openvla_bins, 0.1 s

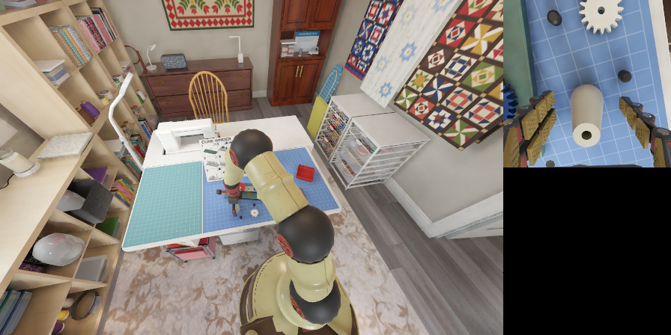R -98 244 1035, 0 64 77, -5 77 -64, 88. Camera 988, 0 -64 -77

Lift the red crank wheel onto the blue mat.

128 125 124 128 128 128 170
